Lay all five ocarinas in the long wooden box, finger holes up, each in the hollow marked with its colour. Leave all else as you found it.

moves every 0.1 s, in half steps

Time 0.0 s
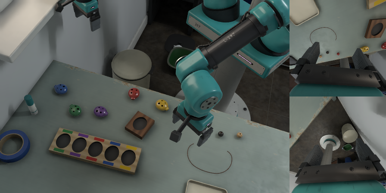C554 R449702485501600500434500576094 L539704366499600500434500575094

R500500500500500500470
R502504484498494501500
R507510457494482500500
R509514441491472499500
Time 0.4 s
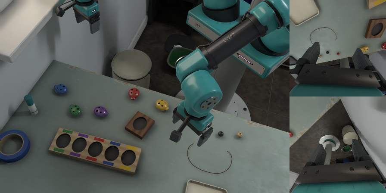C554 R450704479501600497428503569070 L539705366499600500434500575094

R511514440489468500500
R512516437487466501500
R510514438487466501500
R510514438489466500500
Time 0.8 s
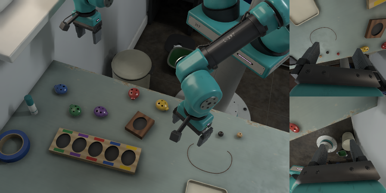C554 R452707466503599489413508548064 L539704366499600500434500575094

R510514438487464501500
R510514438487464501500
R511514440489466500500
R511514440489466500500
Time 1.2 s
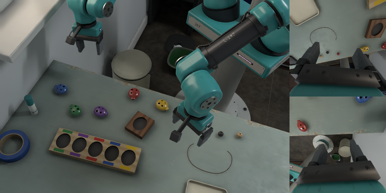C554 R455710452507598481403511522064 L539704366499600500434500575094

R511514440487466501500
R513514439487466501500
R513514439487466501500
R512514437487464501500
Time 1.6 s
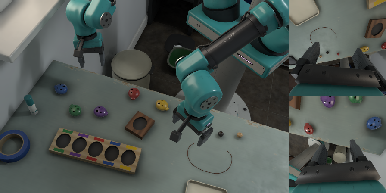C554 R458713438512596475401511494064 L539704366499600500434500575094

R511514440487464501500
R511516440489466500500
R511516440489466500500
R514516441487466501500
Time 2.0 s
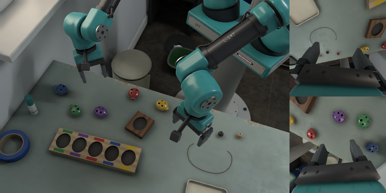C554 R460717425520594471406509467064 L539704366499600500434500575094

R512518442487466501500
R512522442487466501500
R513526444487466501500
R510528449489466500500
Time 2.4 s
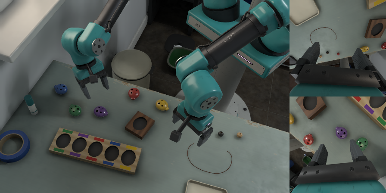C554 R463722412528591468418505442064 L539704366499600500434500575094

R509536451489464500500
R508536465489470500500
R505530481491478499500
R502518493494486500500
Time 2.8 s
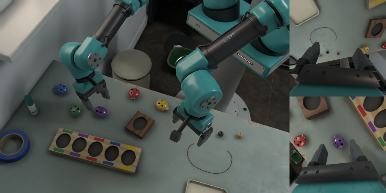C554 R464729406534588468432500427064 L539704366499600500434500575094

hold
hold
R500500500
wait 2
R508522493491500488500
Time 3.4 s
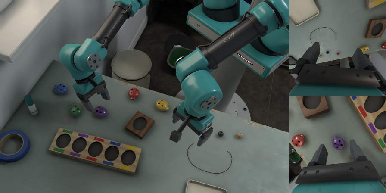C554 R465729405535588467433499426064 L539704366499600500434500575094

R514540486481502477500
R511542489487502483500
R508528493496500495471
R505518496
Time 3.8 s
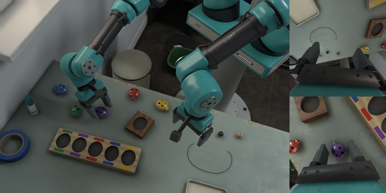C554 R467737403543581461432500426054 L539704366499600500434500575094

R502510499
R500504500
hold
hold
R500490500500500500490
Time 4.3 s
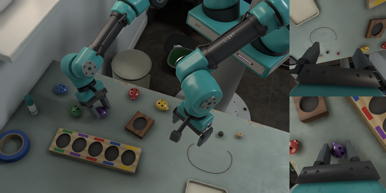C554 R467738403543581461432500426044 L539704366499600500434500575094

R500476500500504500500
R499466496500516500500
R495466493500528500500
R493468488498534501500
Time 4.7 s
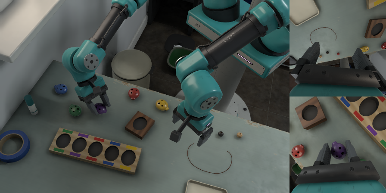C554 R466731402537581454422500437044 L539704366499600500434500575094

R492472484498536501500
R490476478500536500500
R486480475500536500500
R485484472500534500500
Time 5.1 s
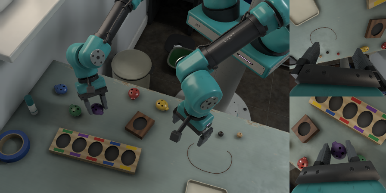C554 R464726397523581446408500461044 L539704366499600500434500575094

R486488469500534500500
R488494468500536500500
R486494469498536501500
R484496470498536501500
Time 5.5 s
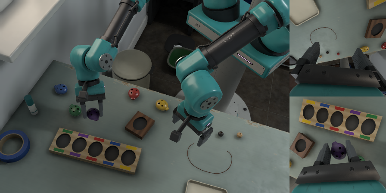C554 R460724390508581442401500487044 L539704366499600500434500575094

R484498470500536500500
R485500472500536500500
R485500472501536502500
R484502470501534502500
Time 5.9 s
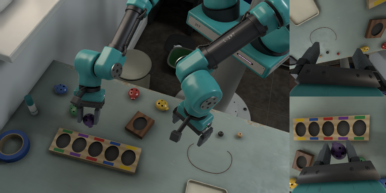C554 R457724384492581442401500514044 L539704366499600500434500575094

R486502469500534500500
R485502472498536501500
R485502472498536501500
R485502472498536501500
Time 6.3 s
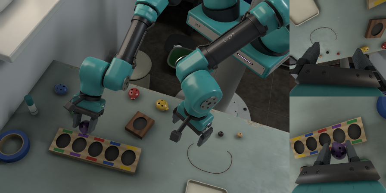C554 R454725377477581446408500540044 L539704366499600500434500575094

R485506472500536500500
R487510477501530502500
R491512482501520502500
R494508490498510501500
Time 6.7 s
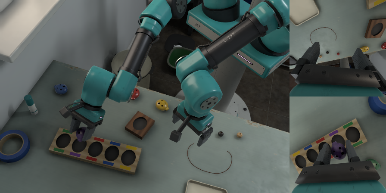C554 R451727373467581452418500557044 L539704366499600500434500575094

hold
hold
hold
hold
R491506487497500503500
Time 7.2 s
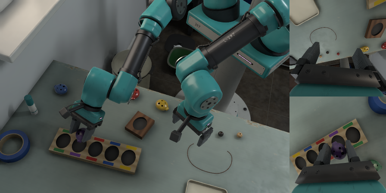C554 R451727373466581452418500557044 L539704366499600500434500575094

R482512477491500505500
R486526480488502509500
R489528487488502509500
R495530493
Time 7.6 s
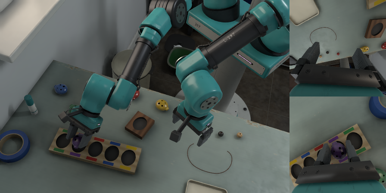C554 R448732369462575446419500558044 L539704366499600500434500575094

R499526498
R502514499
hold
hold
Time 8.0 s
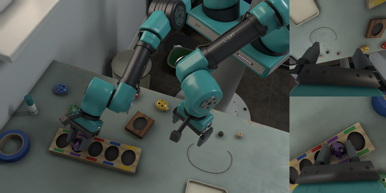C554 R448735368461575446418500558044 L539704366499600500434500575094

R500500500500500500510
R500500500500500500505
hold
hold
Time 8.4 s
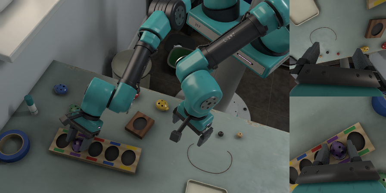C554 R448735368461575446418500558049 L539704366499600500434500575094

R500488500
R501468502
R498456511502492499500
R494460528506478500500
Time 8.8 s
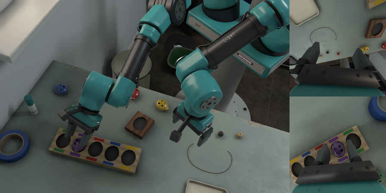C554 R448728370464575445416499554049 L539704366499600500434500575094

R492470542508470499515
R493480550509468496500
R491490555511466496500
R490496557512466498500
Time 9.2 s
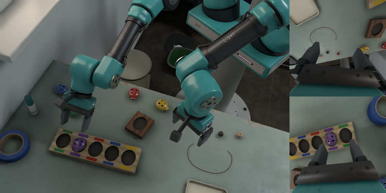C554 R446725381479580443405498531064 L539704366499600500434500575094

R490500557510466498500
R488502558510466498500
R488504558512468498500
R490504557511468496500
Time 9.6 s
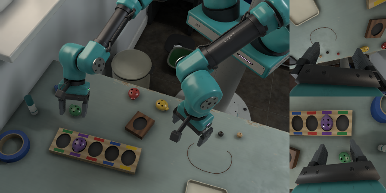C554 R444725394494584446400497506064 L539704366499600500434500575094

R490510557509466496500
R489516556510466498500
R492522546510470498500
R496524527508478499500
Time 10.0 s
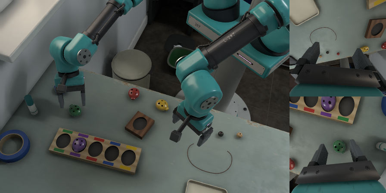C554 R442728405508588452402499482064 L539704366499600500434500575094

R499520513506486498500
hold
R500502500500498500500
R500500500
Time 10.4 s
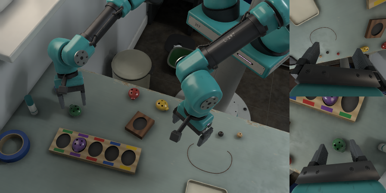C554 R442730406511588454403500478064 L539704366499600500434500575094

hold
hold
hold
R502518493486500497500
R503536486472502494500
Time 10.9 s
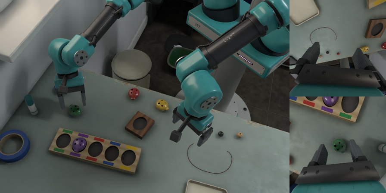C554 R442731405511586450403500478064 L539704366499600500434500575094

R502536489472502494500
R502524493479500495471
R501516497
R500510500497500499500
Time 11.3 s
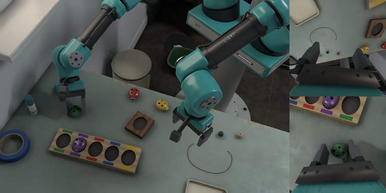C554 R442738403514577438402500479052 L539704366499600500434500575094

hold
hold
hold
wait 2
R500484500
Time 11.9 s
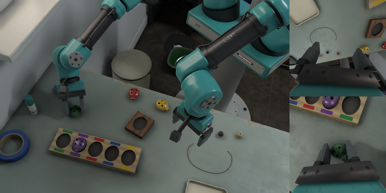C554 R442738403514577437402500479044 L539704366499600500434500575094

R499466498500502500500
R498456494500516500500
R496460491502530499500
R497462482502536499500
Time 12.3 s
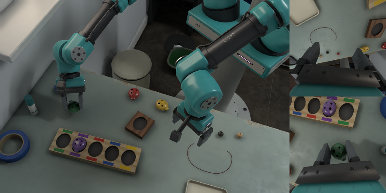C554 R442730402507577437400501490044 L539704366499600500434500575094

R498470473502538499500
R498478467504538500500
R498484462504538500500
R499492460502538499500
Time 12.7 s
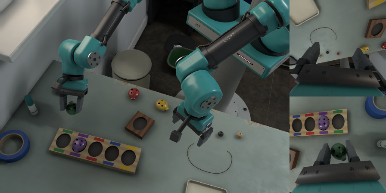C554 R441725395489579440402501519044 L539704366499600500434500575094

R499498460502538499500
R499502458503538501500
R499502458503538501500
R498506460502538499500
